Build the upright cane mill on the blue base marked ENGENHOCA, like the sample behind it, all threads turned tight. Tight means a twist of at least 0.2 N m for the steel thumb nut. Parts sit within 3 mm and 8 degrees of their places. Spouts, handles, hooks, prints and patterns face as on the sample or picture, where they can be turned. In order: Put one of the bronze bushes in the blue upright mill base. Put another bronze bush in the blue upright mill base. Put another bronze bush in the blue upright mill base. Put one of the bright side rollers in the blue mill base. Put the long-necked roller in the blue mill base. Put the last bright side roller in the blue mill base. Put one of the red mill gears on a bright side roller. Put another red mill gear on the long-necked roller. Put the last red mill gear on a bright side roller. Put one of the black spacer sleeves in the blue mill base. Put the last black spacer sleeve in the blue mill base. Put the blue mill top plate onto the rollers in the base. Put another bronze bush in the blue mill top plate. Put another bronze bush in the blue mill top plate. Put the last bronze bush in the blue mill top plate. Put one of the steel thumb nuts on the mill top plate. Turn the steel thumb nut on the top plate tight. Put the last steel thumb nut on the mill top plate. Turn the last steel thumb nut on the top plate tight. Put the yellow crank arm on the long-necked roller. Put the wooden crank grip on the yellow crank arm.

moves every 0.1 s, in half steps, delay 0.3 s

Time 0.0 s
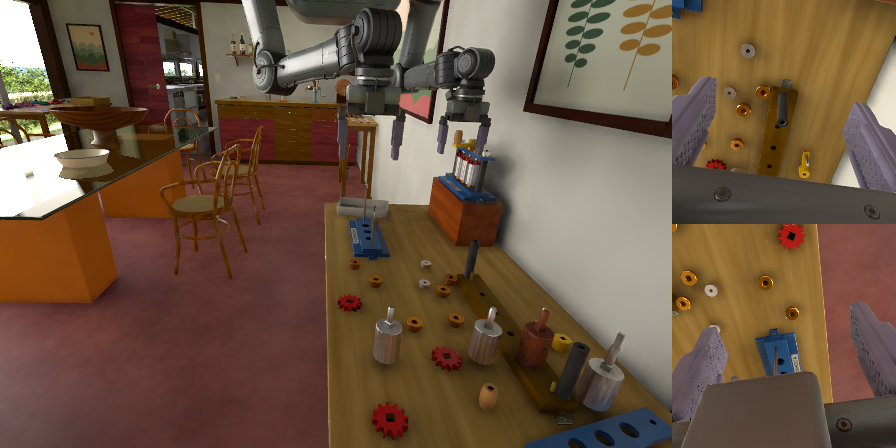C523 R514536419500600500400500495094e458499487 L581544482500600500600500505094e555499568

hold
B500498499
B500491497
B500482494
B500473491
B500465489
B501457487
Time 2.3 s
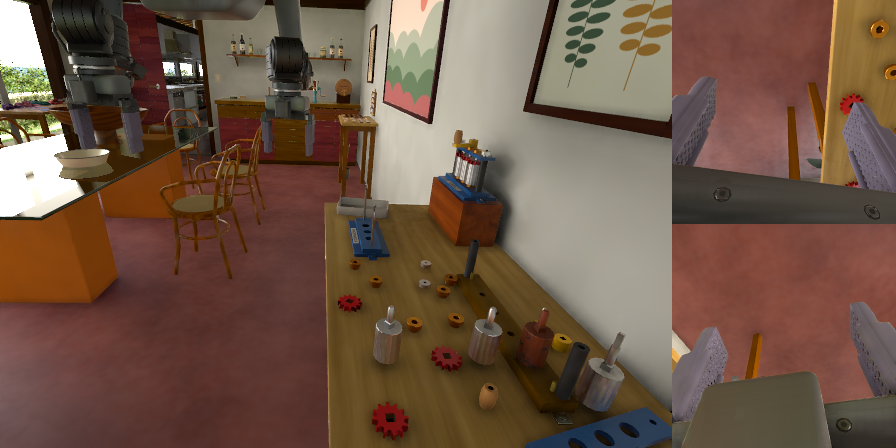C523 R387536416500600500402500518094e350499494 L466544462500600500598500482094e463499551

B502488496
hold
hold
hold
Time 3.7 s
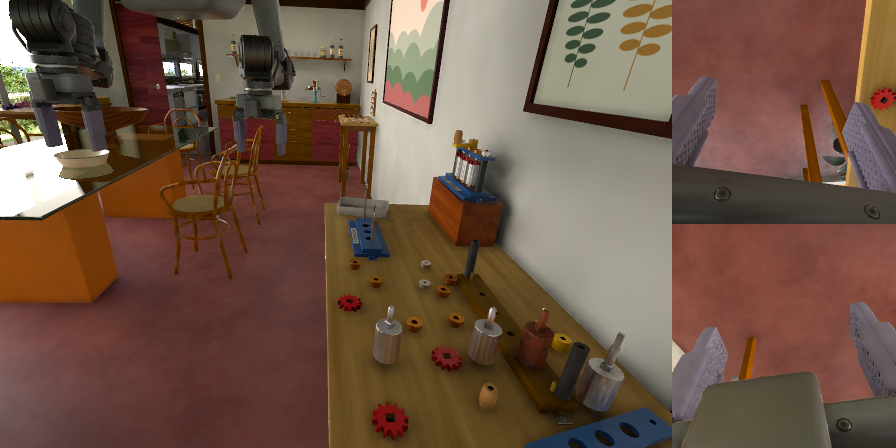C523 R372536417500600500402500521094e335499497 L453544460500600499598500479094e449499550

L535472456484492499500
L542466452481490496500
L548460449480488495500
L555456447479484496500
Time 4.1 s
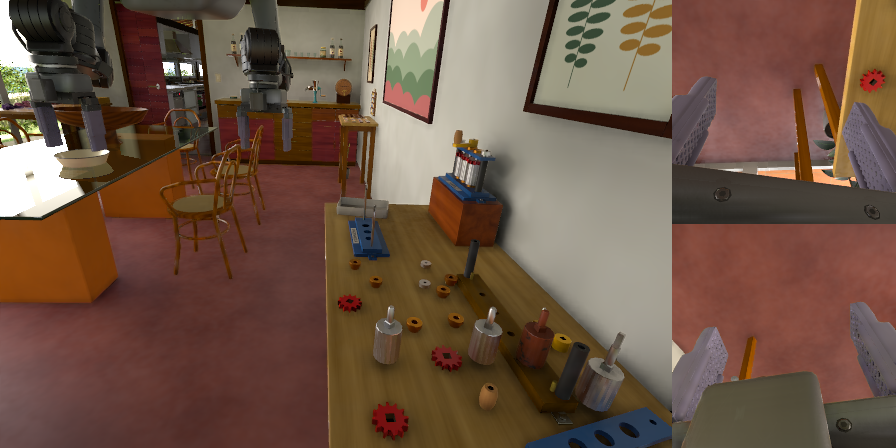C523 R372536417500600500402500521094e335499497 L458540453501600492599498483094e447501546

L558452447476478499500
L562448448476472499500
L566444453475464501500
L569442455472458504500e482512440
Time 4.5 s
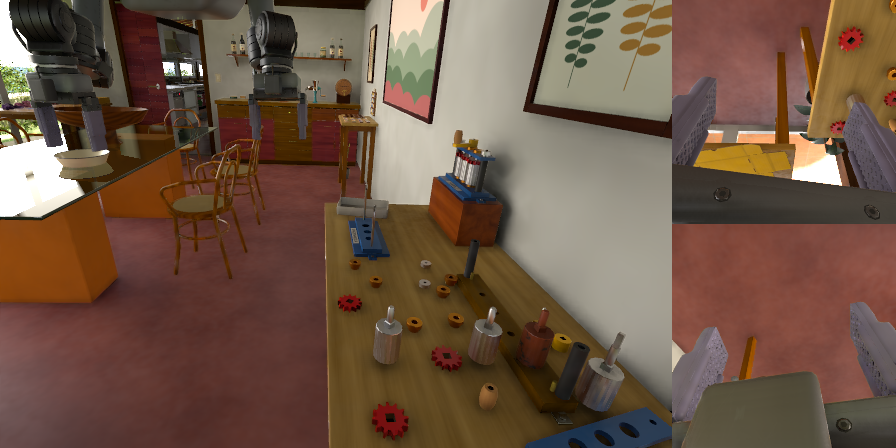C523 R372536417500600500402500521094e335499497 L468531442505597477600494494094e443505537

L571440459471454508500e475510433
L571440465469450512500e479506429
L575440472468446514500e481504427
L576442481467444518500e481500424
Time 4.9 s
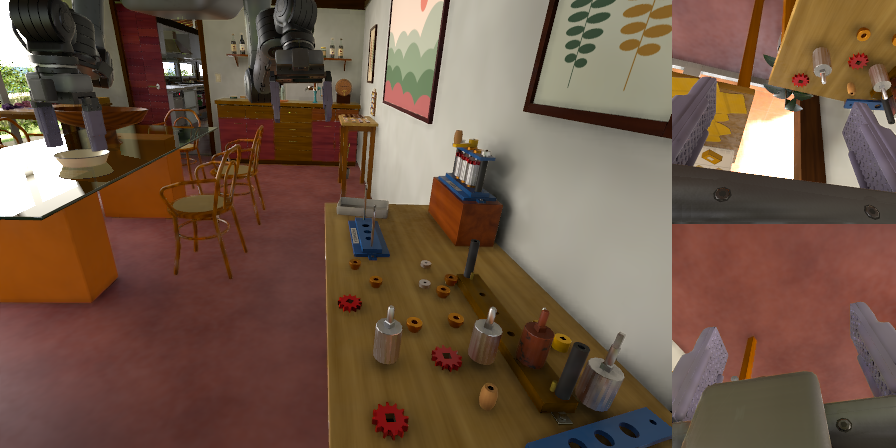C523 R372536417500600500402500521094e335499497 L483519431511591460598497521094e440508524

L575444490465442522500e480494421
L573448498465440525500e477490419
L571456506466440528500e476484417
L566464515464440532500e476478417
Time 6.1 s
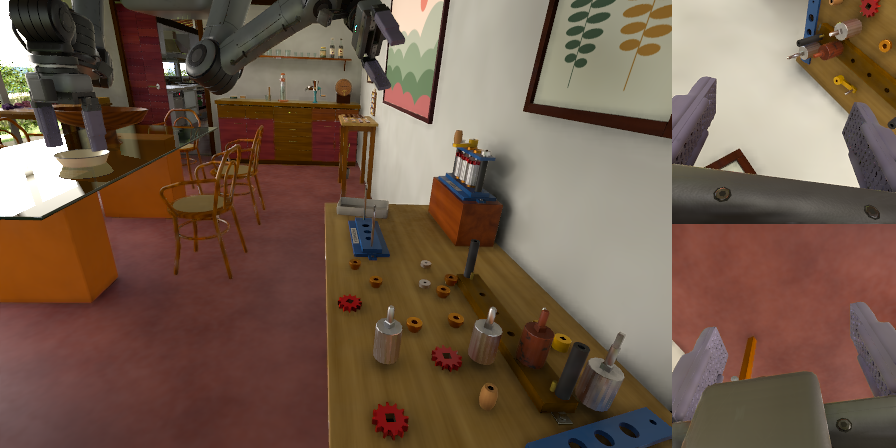C523 R372536417500600500402500521094e335499497 L524494433540563433485576563094e423496468

L546544562517452502500e501454455
L562532577542466484500e515476470
L564522587554476477500e518484481
L555514593559478481500e521486481
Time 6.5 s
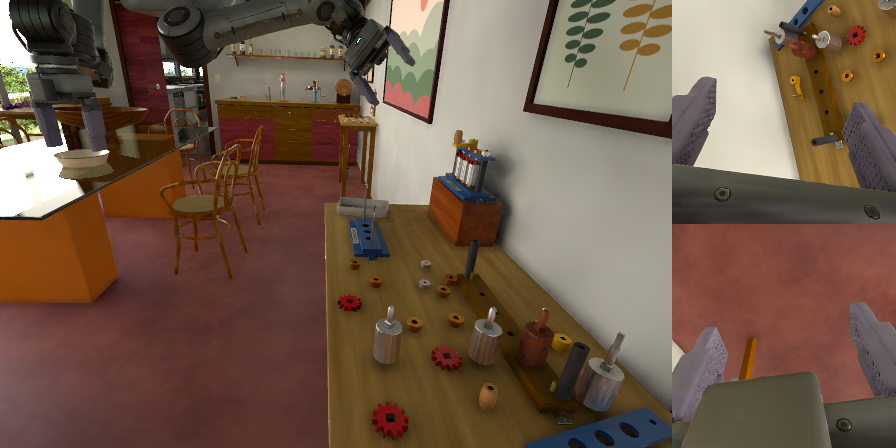C523 R372536417500600500402500521094e334499497 L527503440548563439439574529094e419481451

L543504589556476490500e526476472
L530498580545470499500e530460462
L516496562526462508500e537436449
L504498539509458514500e541422445
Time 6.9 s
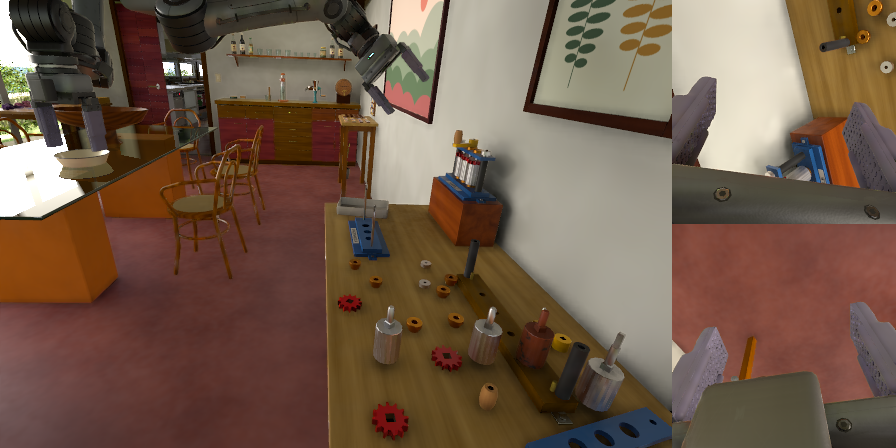C523 R372536417500600500402500521094e335499497 L539509459566571475441569541094e423476445

L495500520496458516500e539414449
L486506509492460517500e540410455
L477508504491464519500e538412465
L470510500491468522500e537414472
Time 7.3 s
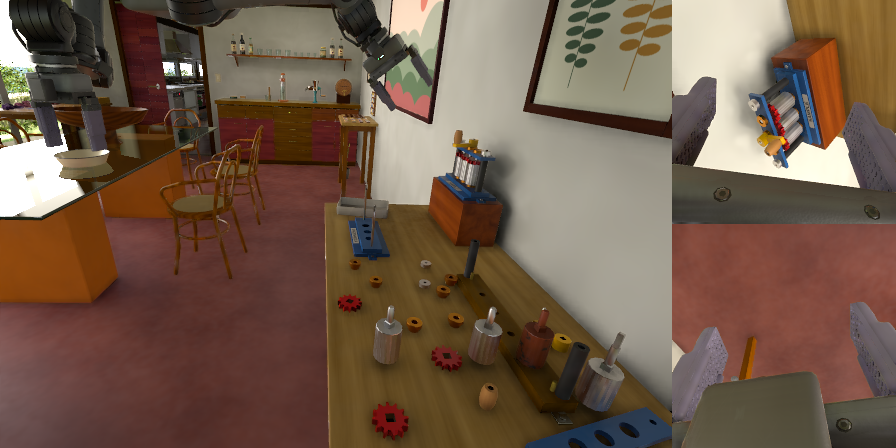C523 R372536417500600500402500521094e335499497 L543509472564577509426557536094e431463435

L467510497492470523500e539416479
L466510493492472523500e536422485
L464510488492474523500e536424490
L461510486492476523500e532428495
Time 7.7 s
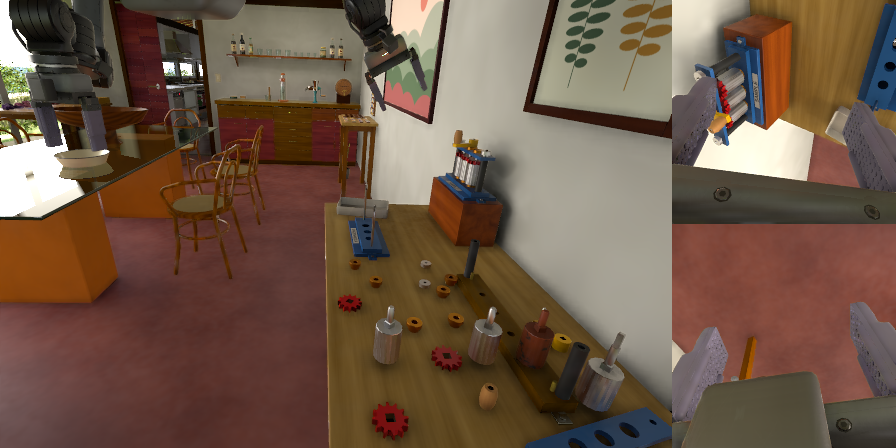C523 R372536417500600500402500521094e335499497 L538511473548586518412547509094e439443427

L463506484495480523500e531436496
L463504484496484521500e530442503
L464502483495486520500e530446506
L465502481495488520500e527452506
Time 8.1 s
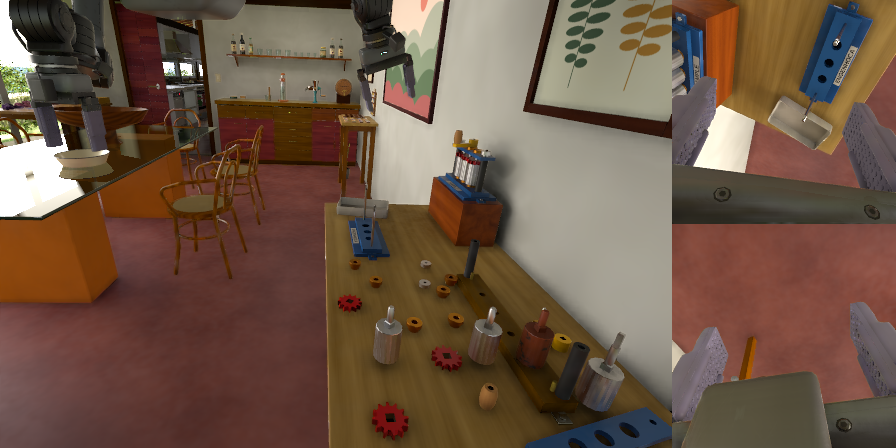C523 R372536417500600500402500521094e335499497 L530513471528594521406531488094e447427425

L470498483495490517500e527456509
L473498485496492516500e519462506
L474500487498492514500e516470507
L478498488498494511500e517476508
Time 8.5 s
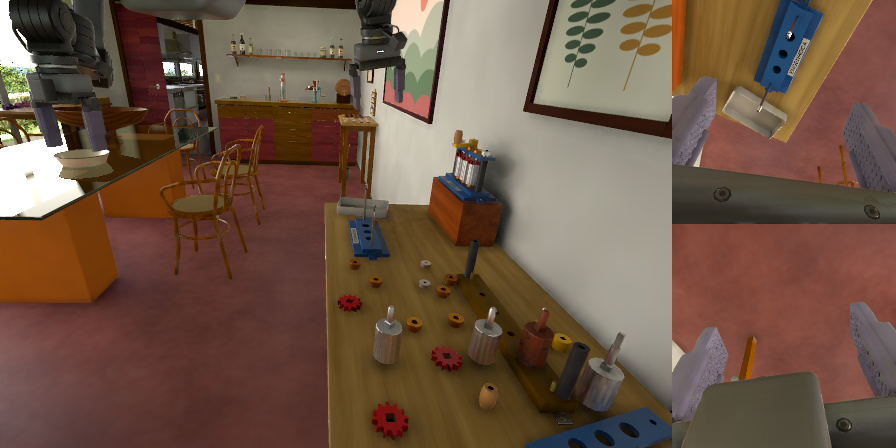C523 R372536417500600500402500521094e335499497 L522514467510598520404515477094e453415426

L485496489497496509500e513478507
L488498492499498507500e507482504
L491500495499498504500
hold
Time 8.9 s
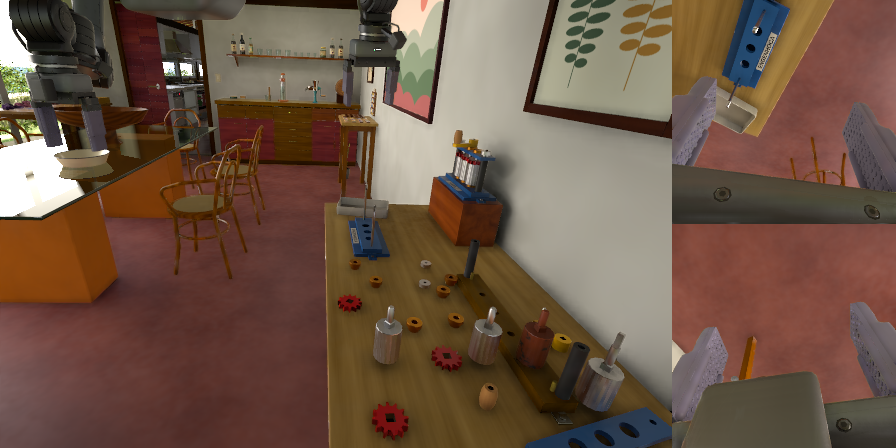C523 R372536417500600500402500521094e335499497 L516513464499598517404504471094e457407427

hold
hold
R500502500 L500502500
R500508500e500506500 L500506500e501506501
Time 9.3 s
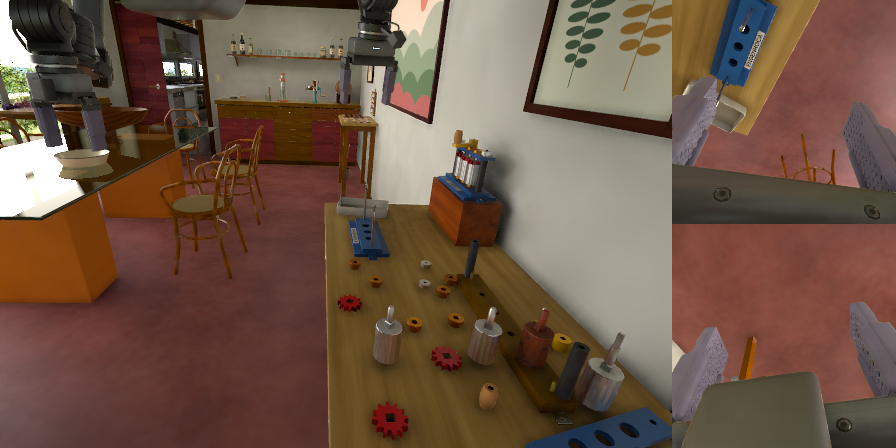C523 R372536417500600500402500521094e335499497 L514513463495599516405500469094e459405428

R500514500e500516500 L500514500e501514501
R500520500e500522500 L499522501e501520501
R500526500e500528500 L499526501e500528500
R500534500e500534500 L500532500e500534500
R500540500e500540500 L500540500e500540500
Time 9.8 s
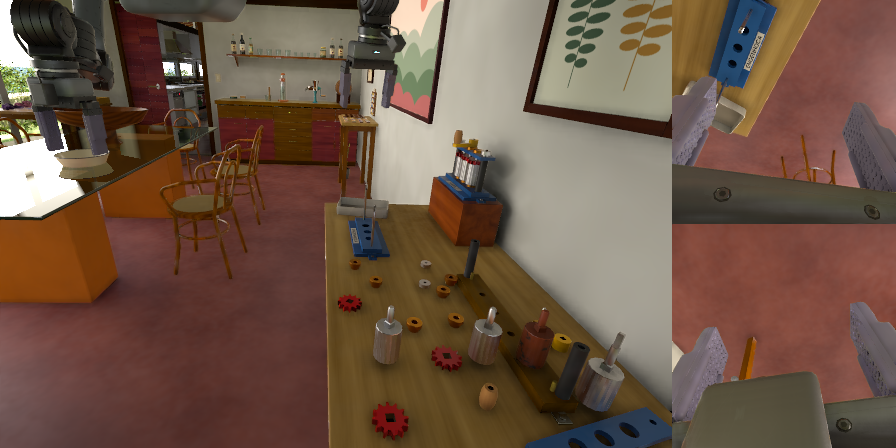C523 R372538417500600500402500521094e335501497 L514515463495599516405500469094e459407428

R500544500e500542500 L500544500e503544500
R500550500e500542503 L500550500e503548500
R500550500e500542503 L500550500e504546498
R500544500e501542501 L500544500e503544500
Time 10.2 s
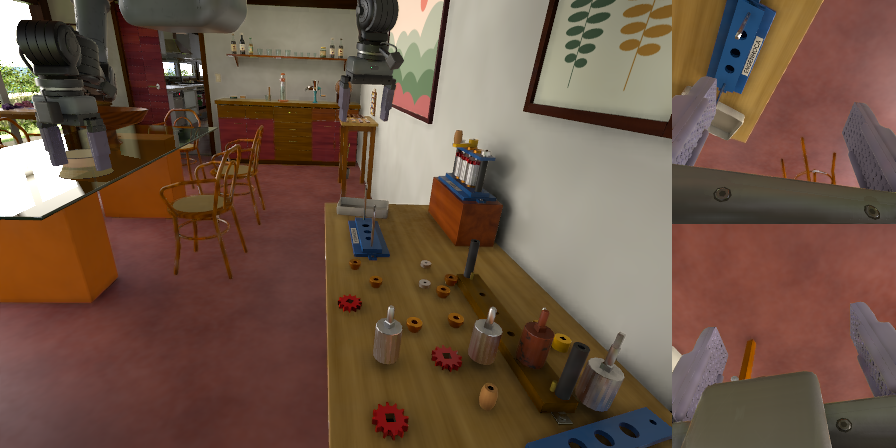C523 R372546417500600500402500521094e335508497 L514524463495599516405500469094e459414428

R500540500e500542500 L500540500e500540500
R500538500e499540499 L500538500e500540500
R500538500e500540500 L500538500e500540500
R500540500e500540500 L500540500e500540500
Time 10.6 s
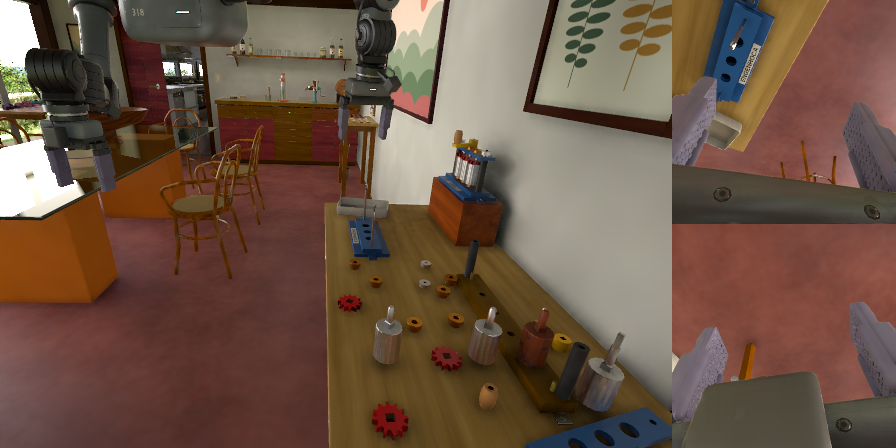C523 R372557417500600500402500521094e335518497 L514534463495599516405500469094e459424428

R500540500e500540500 L500538500e500540500
R500540500e500540500 L500540500e501540501
R500538500e500540500 L500540500e501540501
R500540500e500540500 L500542500e503542500
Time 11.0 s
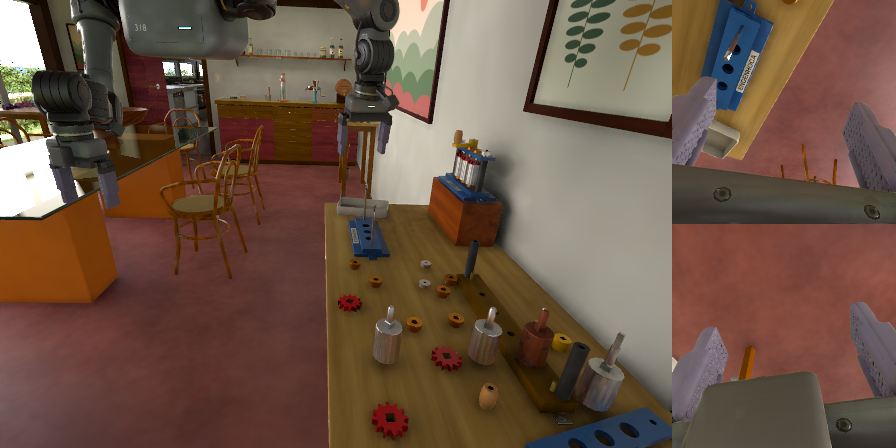C523 R372566417500600500402500521094e335527497 L514543463495599516405500469094e459433428

R500540500e500540500 L500540500e500540500
R500540500e500540500 L500538500e500540500
R500538500e500540500 L500536500e500538500
R500540500e500540500 L500540500e501540501
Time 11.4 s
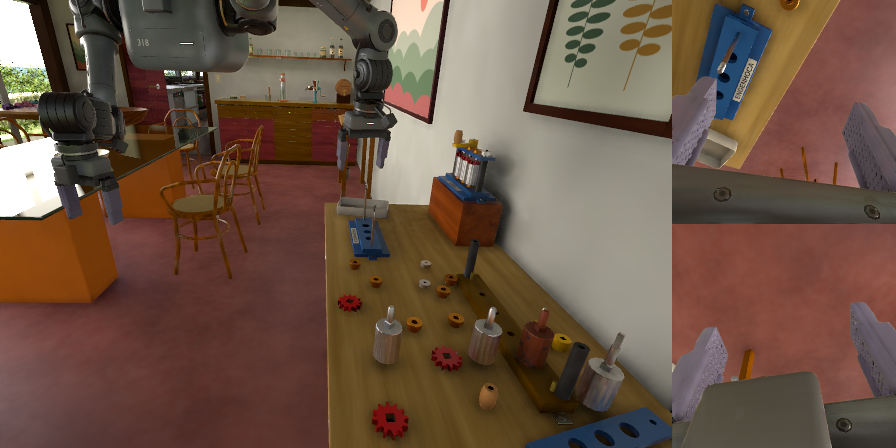C523 R372575417500600500402500521094e335536497 L514552463495599516405500469094e459442428

R500540500e500540500 L500542500e501542501
R500540500e500540500 L500540500e500540500
R500538500e500540500 L500538500e500540500
R500540500e500540500 L500540500e500542500
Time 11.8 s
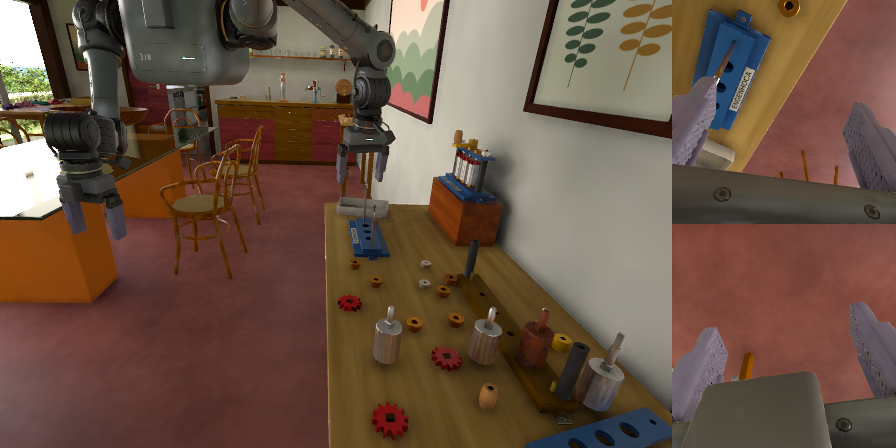C523 R372584417500600500402500521094e335544497 L514561463495599516405500469094e459451428

R500540500e500540500 L500540500e500540500
R500538500e500540500 L500538500e501538501
R500540500e500540500 L500540500e501540501
R500540500e500540500 L500538500e500540500
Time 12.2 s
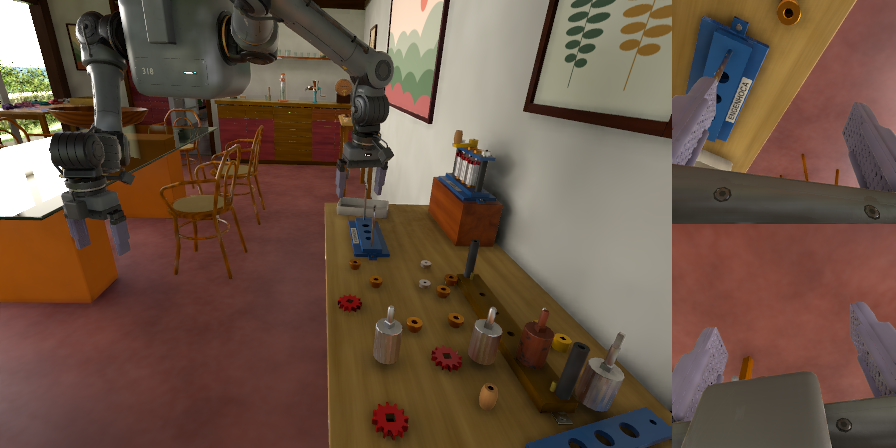C523 R372593417500600500402500521094e335554497 L514570463495599516405500469094e459460428

R500540500e500540500 L500540500e500540500
R500540500e500540500 L500542500e501542501
R500540500e500540500 L500540500e501542501
R500540500e500540500 L500538500e500540500
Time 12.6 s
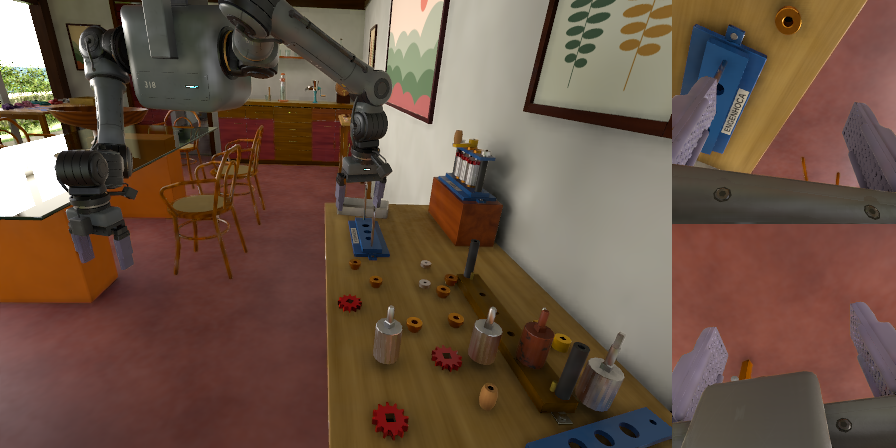C523 R372602417500600500402500521094e335562497 L514579463495599516405500469094e459469428

R500538500e499540499 L500538500e500538500
R500540500e499540499 L499540499e500540500
R500540500e500540500 L500540500e500540500
R500540500e500540500 L500540500e503540500
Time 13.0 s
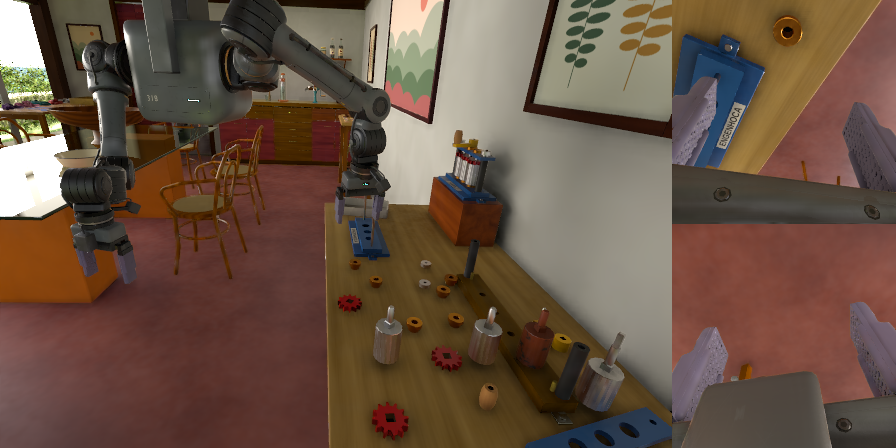C523 R372611417500600500402500521094e335571497 L514588463495599516405500469094e459478428

R500540500e500540500 L500540500e501540501
R500540500e500540500 L500540500e500540500
R500538500e500540500 L500538500e500540500
R500534500e500540500 L500534500e500538500
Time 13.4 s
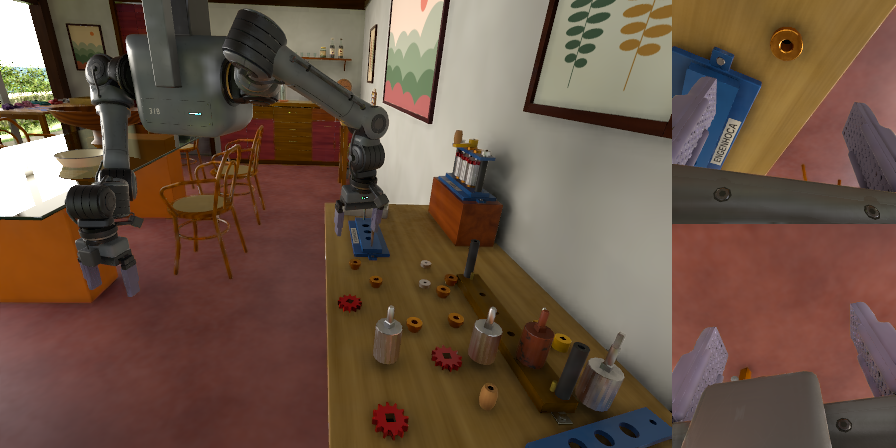C523 R372620417500600500402500521094e335580497 L514597463495599516405500469094e459487428

R500530500e500538497 L500530500e499534501
R500524500e500532497 L500524500e499526501
R500516500e499520499 L500516500e500518500
R500510500e500510500 L499510499e500510500
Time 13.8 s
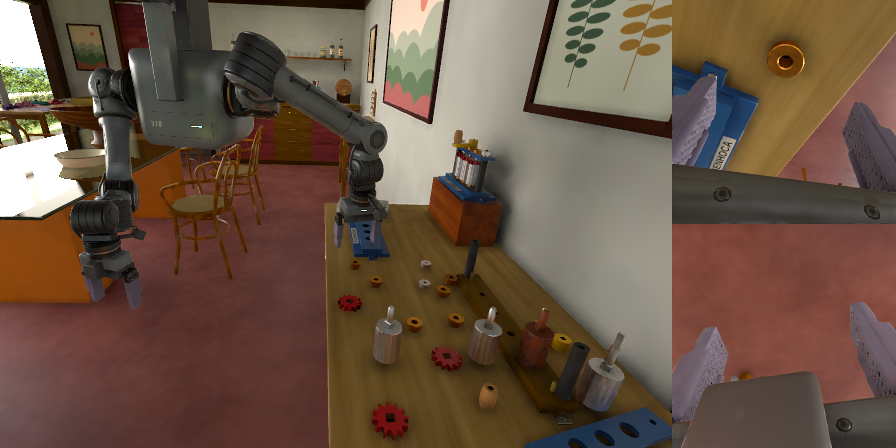C523 R372628417500600500402500521094e335589497 L514605463495599516405500469094e459496428

hold
R500502500 L500502500
hold
hold
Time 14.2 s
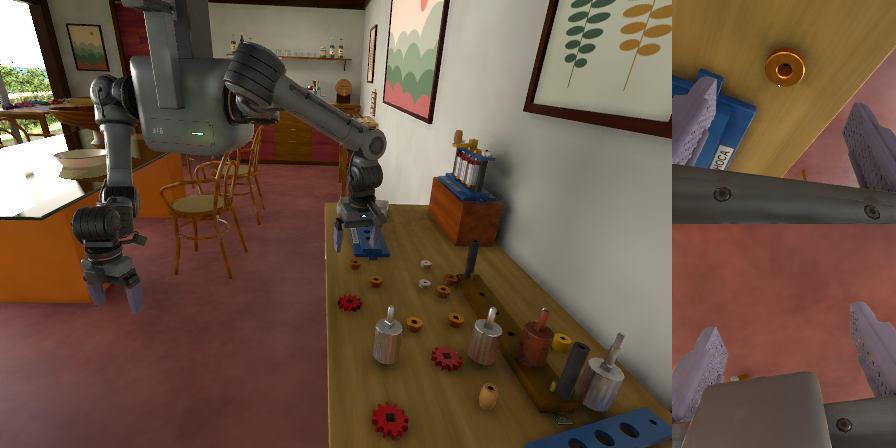C523 R372631417500600500402500521094e334594497 L514608463495599516405500469094e459500428

L500518500501500501460
L500536500500500503460
L501544501499500501460
L503544500500500500500
L500536500501500499470
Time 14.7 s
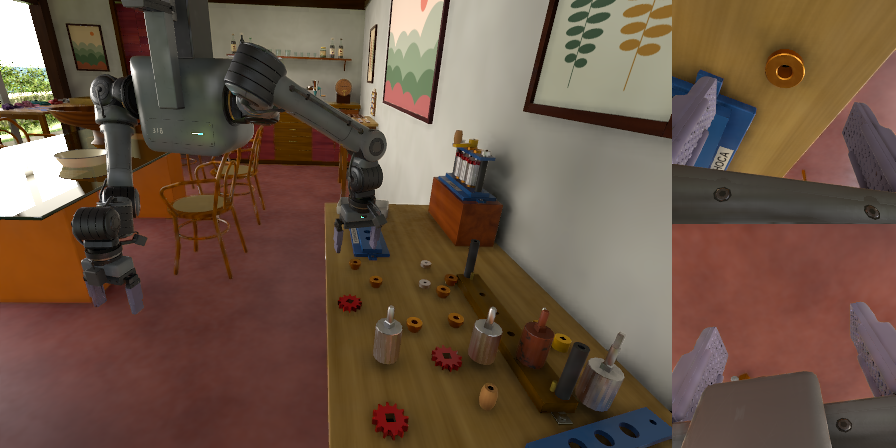C523 R372631417500600500402500521094e335594497 L514610463495598517405500469094e459501428

L500528500
hold
L500504500
hold
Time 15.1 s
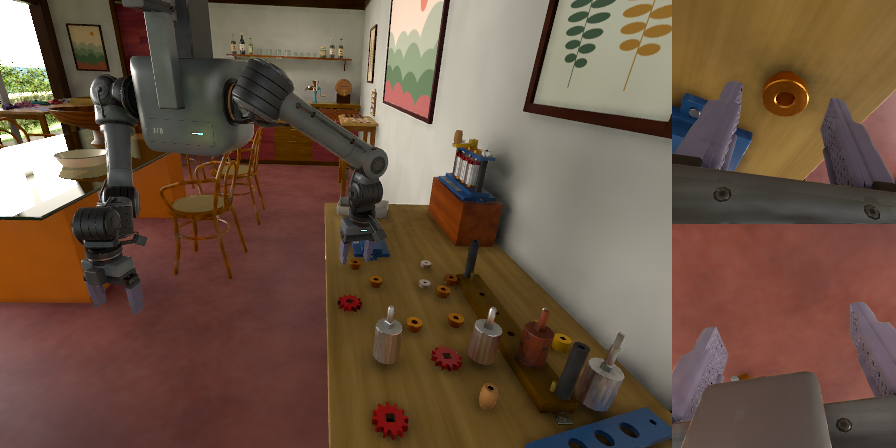C523 R372631417500600500402500521094e335594497 L514619463494598517405500469053e462507428

hold
L500500500500500500469
hold
hold
hold
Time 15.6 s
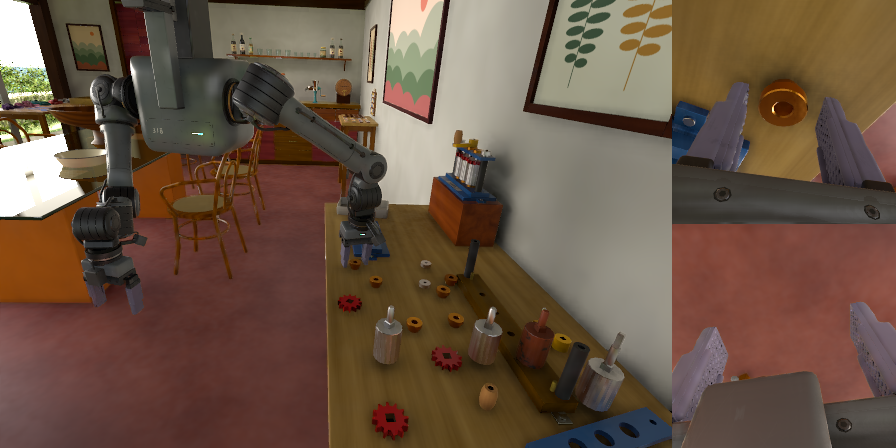C523 R372631417500600500402500521094e335594497 L514621463494598517405500469051e462508427

hold
hold
hold
hold
hold
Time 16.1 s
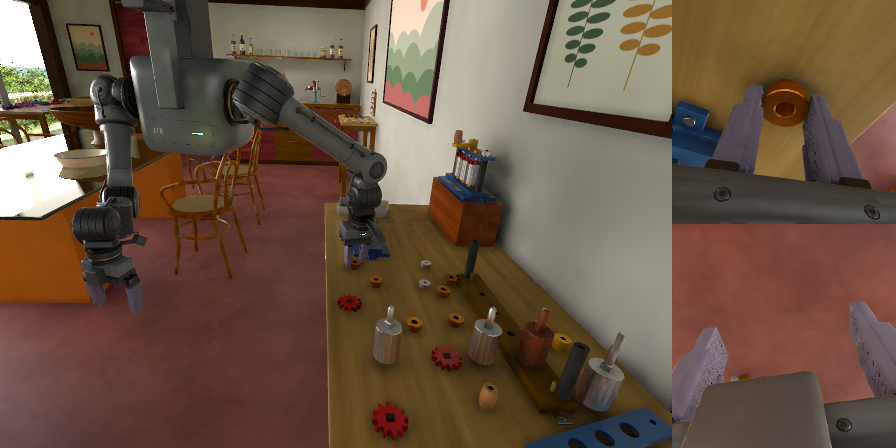C523 R372631417500600500402500521094e335594497 L514621463494598517405500469032e462508427

hold
L502476504
L503448508
L506426522
L508412538
L510406545
L510408548
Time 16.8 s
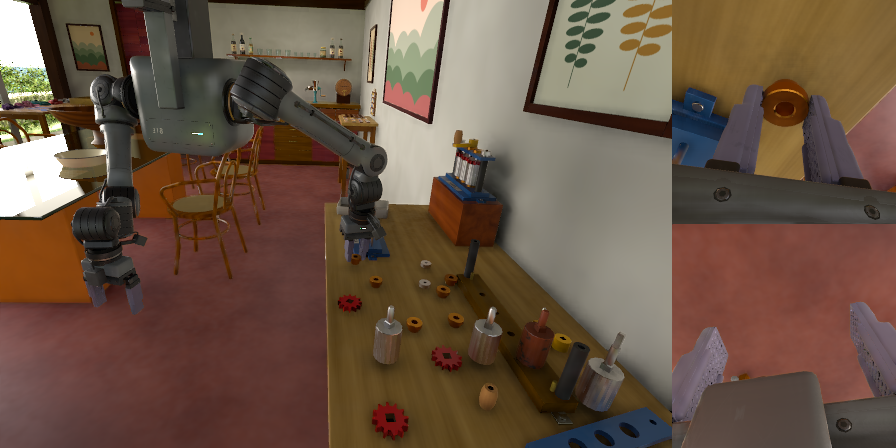C523 R372631417500600500402500521094e335594497 L514615464495598517405500469032e461505428

L510410551
L512414555
L514438570e530468520
L516470586
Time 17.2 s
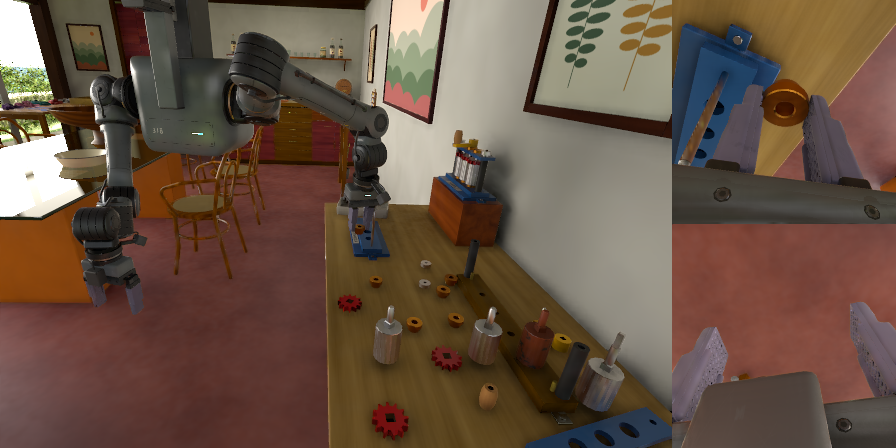C523 R372631417500600500402500521094e335594497 L516595473495598517405500469032e460494430

L517508593
L519538591
L518554589
L517556587500500500500
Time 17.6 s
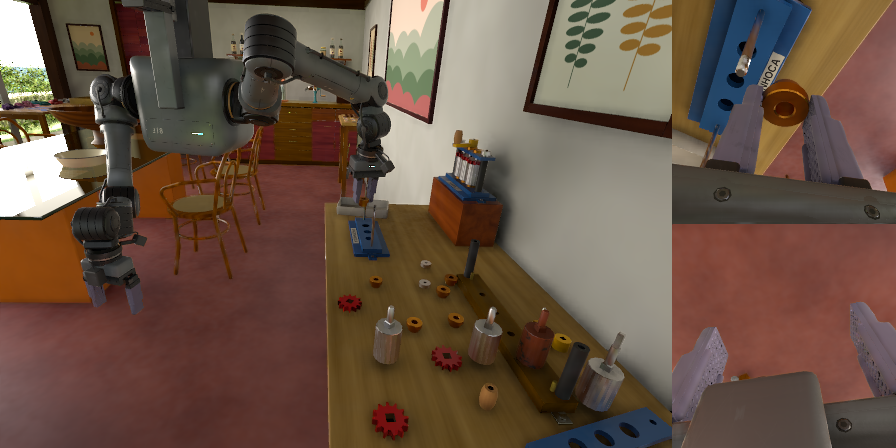C523 R372631417500600500402500521094e335594497 L519581488494598516405500469032e467488434

L517556587
L515558583
L512566566
L507572545
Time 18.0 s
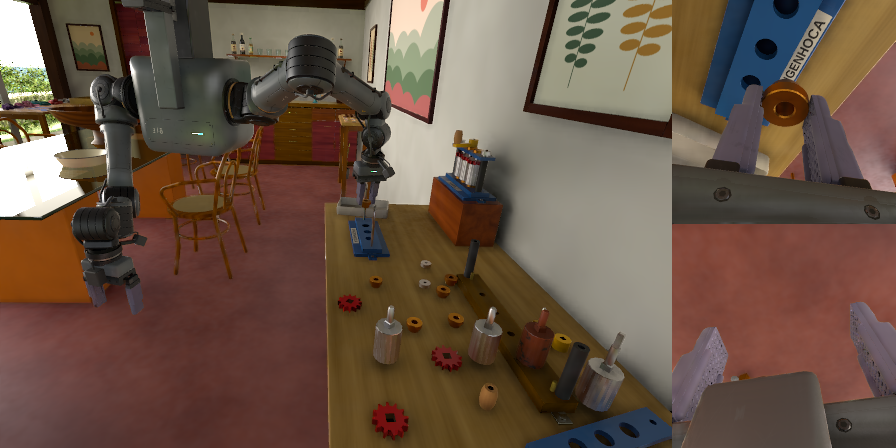C523 R372631417500600500402500521094e335594497 L523591508494598517405499469032e487495441

L505562524
L502544507
L501522499
L501506499
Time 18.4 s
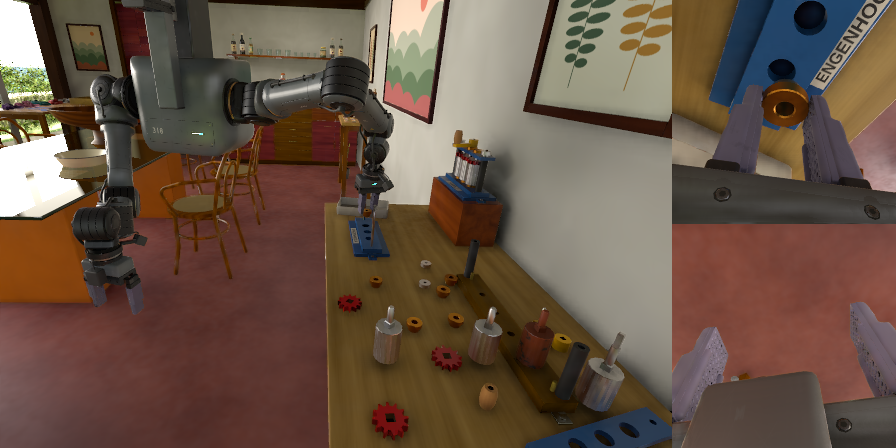C523 R372631417500600500402500521094e335594497 L526606523494598517405499469032e504504452

hold
L499500499
hold
L499504499
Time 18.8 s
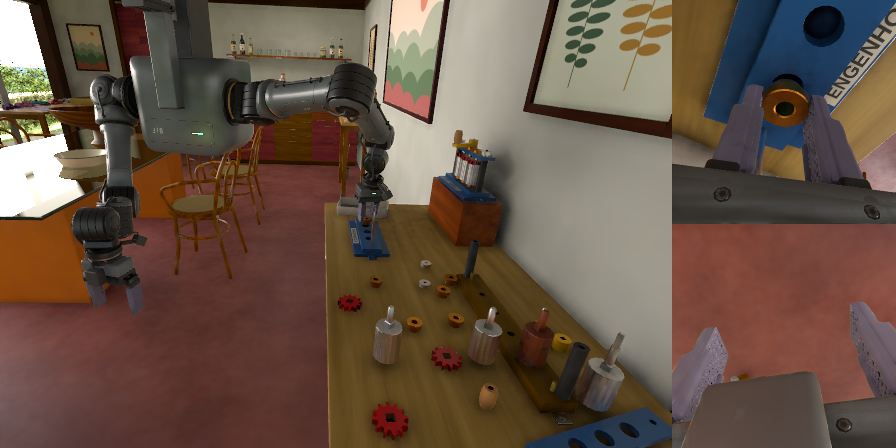C523 R372631417500600500402500521094e335594497 L526613524494598517405500469032e506506454

L497508500
L497510500
L499510501
L501510501
L500510500
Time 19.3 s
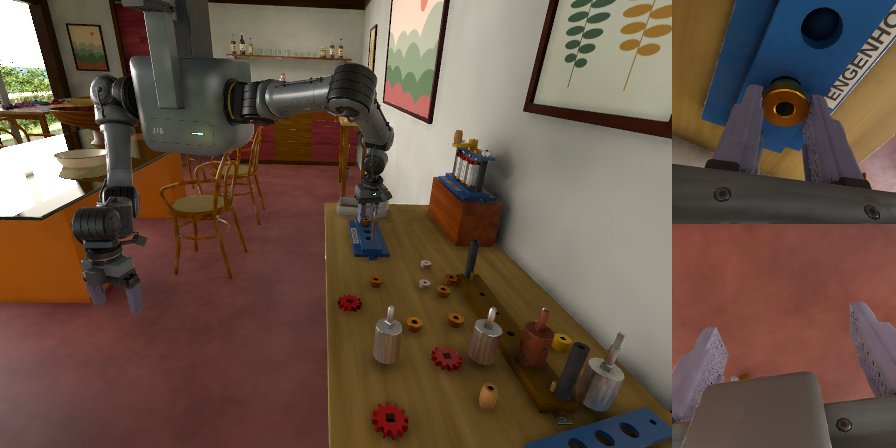C523 R372631417500600500402500521094e335594497 L526614524494598517405499469032e506506454

L499512499
L499514499
L499514499
L499514499
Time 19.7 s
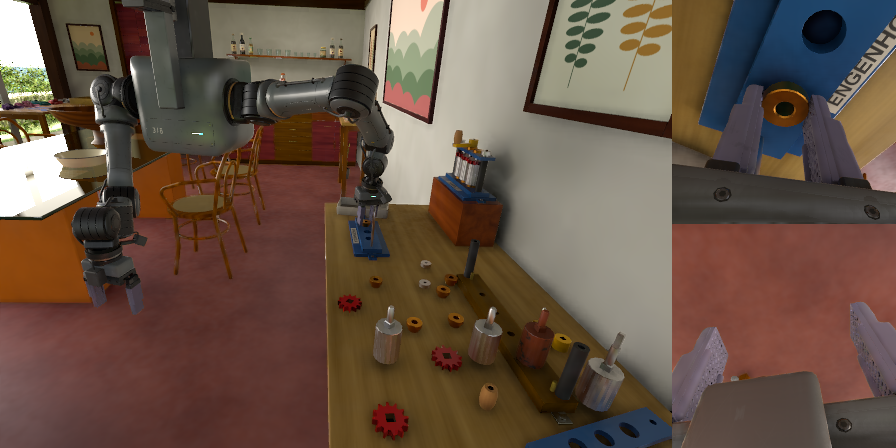C523 R372631417500600500402500521094e335594497 L526616524494598517405500469032e507507455

hold
L499512499500500500500
L500500500
hold
hold
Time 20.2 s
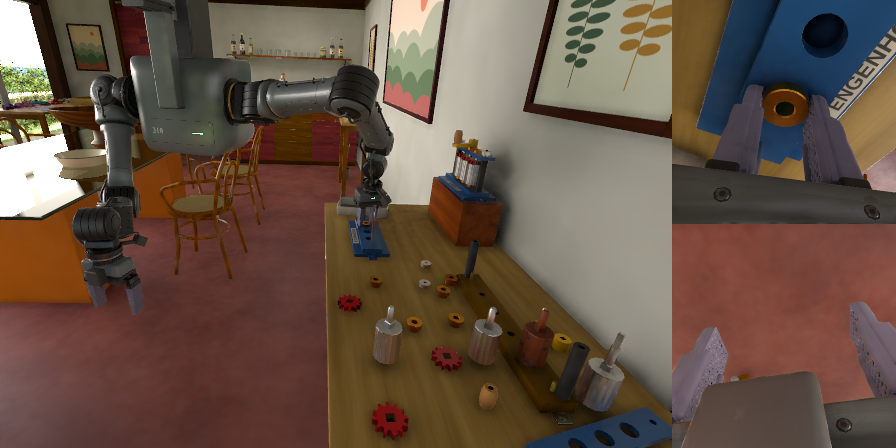C523 R372631417500600500402500521094e335594497 L526617524494598517405500469032e507507455

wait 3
L500502500
L500506500
L500510500
L500514500
L500518500
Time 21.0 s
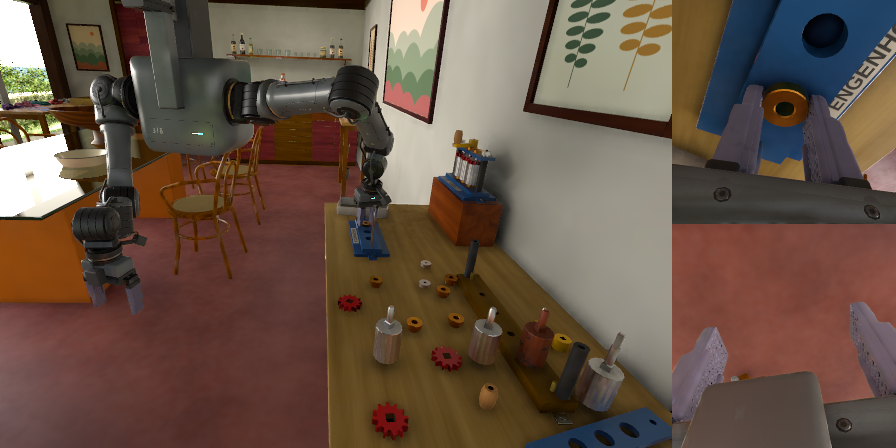C523 R372631417500600500402500521094e335594497 L526617524494598517405500469032e507507455

L499520499
L499522499
hold
L497500500
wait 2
